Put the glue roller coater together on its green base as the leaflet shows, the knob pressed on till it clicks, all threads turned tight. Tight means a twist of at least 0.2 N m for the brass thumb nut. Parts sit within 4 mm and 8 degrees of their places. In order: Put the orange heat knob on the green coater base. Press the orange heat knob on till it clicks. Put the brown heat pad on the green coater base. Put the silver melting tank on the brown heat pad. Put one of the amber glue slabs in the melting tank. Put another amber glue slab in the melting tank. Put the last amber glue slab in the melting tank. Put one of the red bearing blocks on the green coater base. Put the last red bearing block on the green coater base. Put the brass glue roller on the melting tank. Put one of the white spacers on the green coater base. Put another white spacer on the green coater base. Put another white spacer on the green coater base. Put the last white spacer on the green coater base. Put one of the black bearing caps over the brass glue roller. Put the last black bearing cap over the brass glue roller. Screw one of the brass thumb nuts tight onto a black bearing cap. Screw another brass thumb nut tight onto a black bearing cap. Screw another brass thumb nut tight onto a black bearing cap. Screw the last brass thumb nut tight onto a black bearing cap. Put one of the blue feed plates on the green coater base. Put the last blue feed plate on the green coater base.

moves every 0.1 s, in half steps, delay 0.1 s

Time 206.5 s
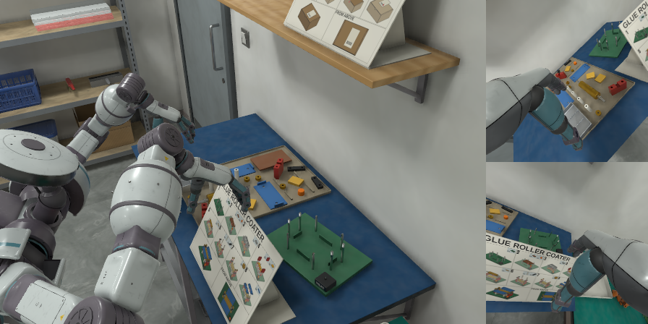C534 R470691483500600500599500512119t521486652i530630654m506630655e428670369 L417715614499600499401499488119t521514652i530370654m506370654e319733663

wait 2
R500496500e504506500
R500492500e511510506 L500502500
R500490500e511508506
R500488500e511506506 Le496500498
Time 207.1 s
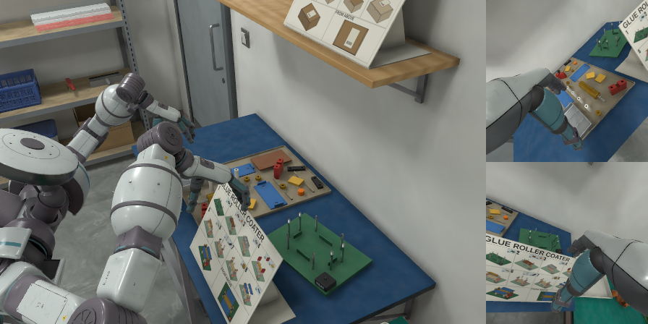C534 R470690483500600500599500512119t521486652i530630654m506630655e429671370 L417716614499600499401499488119t521514652i530370654m506370654e319733663

R498484499e509502505 Le496498495
R500480500e506498506 Le496498495
R500478500e506494506 Le494498494
R500476500e506492506 Le494498494
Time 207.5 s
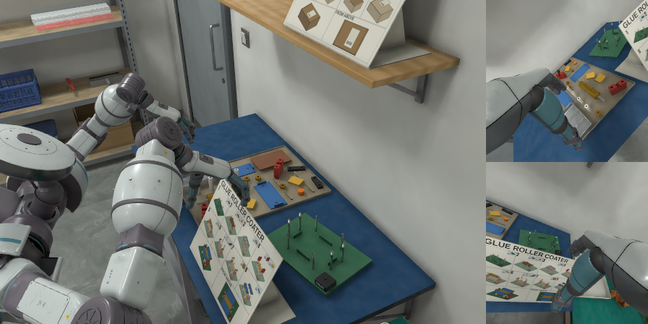C534 R470686483500600501599500512119t521486652i530630654m506630655e430671371 L417716613499600499401499488119t521514652i530370654m506370654e318732662

R500472500e506486506 Le492498493
R500470500e505486507 Le493500492
R500468500e503482506 Le491498491
R500466500e503480506 Le490498490
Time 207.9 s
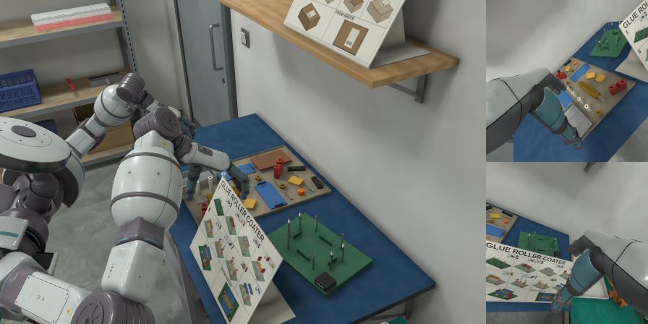C534 R470679483500600501599500512119t521486652i530630654m506630655e432668372 L417716613499600499401499488119t521514652i530370654m506370654e317732660

R500462500e503476506 Le490496490
R500462500e503476506 Le489498487
R500460500e502474505 Le487498486
R500458500e502470505 Le487496486
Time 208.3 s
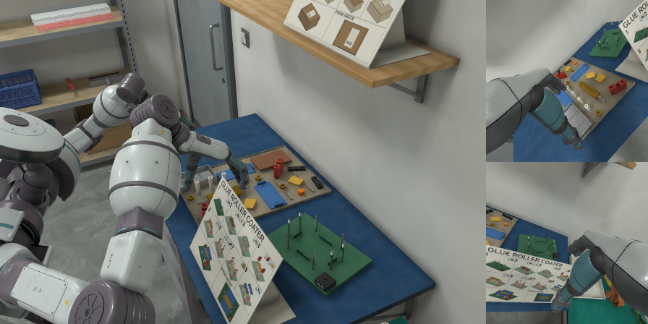C534 R469671483500600501599500512119t521486652i530630654m506630655e432664374 L417716613499600499401499488119t521514652i530370654m506370654e315731658

R500458500e501470507 Le487496486
R500456500e502470508 Le487496486
R500454500e502470508 Le485494485
R500452500e501468507 Le486494483
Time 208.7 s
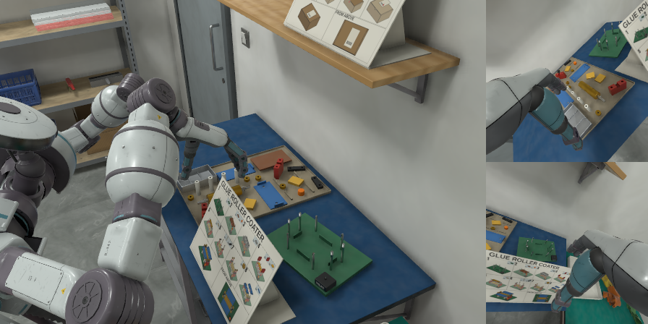C534 R469661483500600500599500512119t521486652i530630654m506630655e433657375 L417716613499600499401499488119t521514652i530370654m506370654e312730655

R498454499e499466506 Le485494482
R498456499e497466505 L500500500e483492481
R500456500e497466505 Le483490481
R500458500e497466505 Le483490481
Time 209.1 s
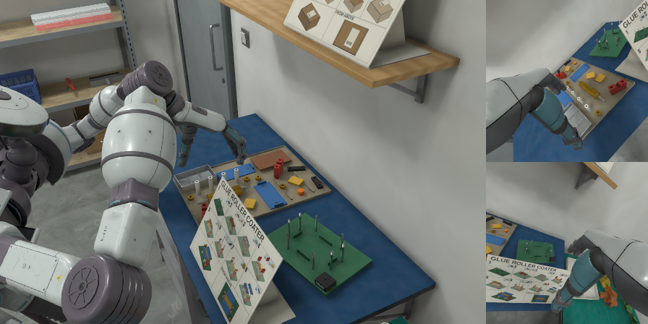C534 R469651483500600500599500512119t521486652i530630654m506630655e433650377 L417716613499600499401499488119t521514652i530370654m506370654e309728651

R500460500e495466504 Le481490480
R499458502501500498500e494464503 Le481488480
R497458501e494464503 Le481486480
R498462499e494466503 Le481486480
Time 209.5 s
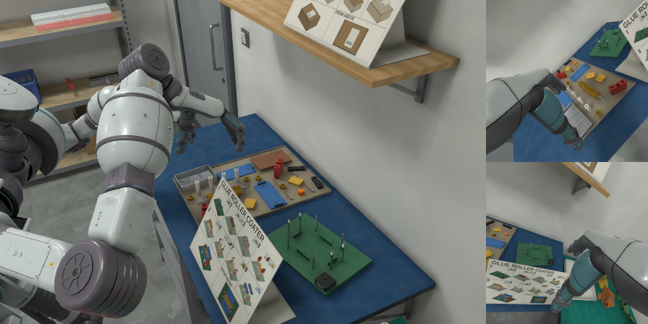C534 R469642483500600501599500512119t521486652i530630654m506630655e432642377 L417716613499600499401499488119t521514652i530370654m506370654e305726647

R501462498e491464504 Le481484480
R500460500e491464504 Le481484480
R500460500e488464505 L499498502e482484479
R500464500e486464504 Le480482478
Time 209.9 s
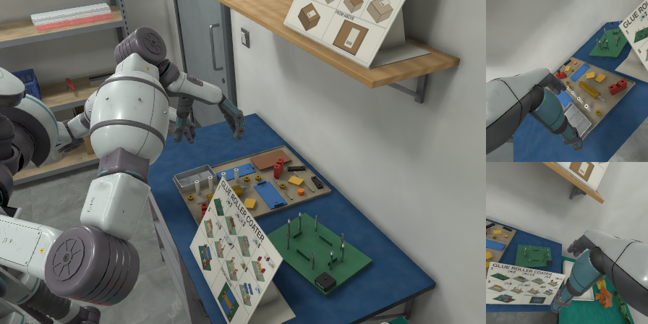C534 R469633483500600501599500512119t521486652i530630654m506630655e430634378 L417716613499600499401499488119t521514652i530370654m506370654e301722643

R498466499e483462502 Le480480478
R498468499e481464501 L500500500e482480479
R500472500e481468501 Le484482480
R502476501e482474504 Le486484483
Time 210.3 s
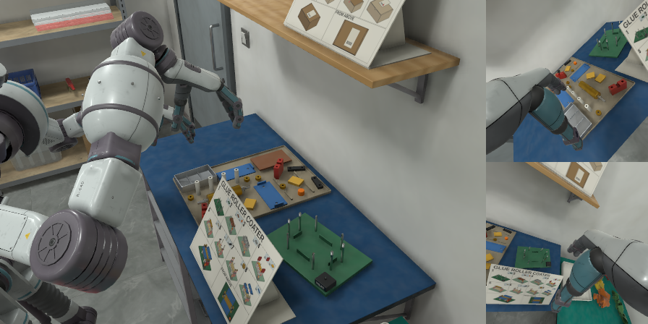C534 R469625483500600501599500512119t521486652i530630654m506630655e426627379 L417716614499600499401499488119t521514652i530370654m506370654e297718638

R502478501e486480504 L500500500e489488487
R503482499e490486506 L500498500e491490491
R500484500e492490507 Le493492492
R500484500e492492507 L502494501
